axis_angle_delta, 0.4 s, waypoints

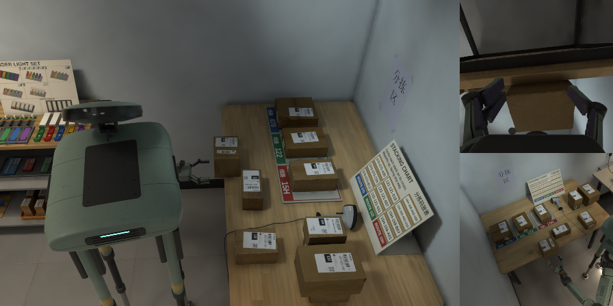R 468 -370 -25, -19 -98 4, 98 -18 11, 109. Base. Camera -934 -173 1438, 71 -16 -69, -22 -97 -1

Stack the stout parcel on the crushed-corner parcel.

position: -0.3 -1.7 0.0; rotation: 0.83 0.43 0.34 0.1
base: 0.0 0.0 0.0
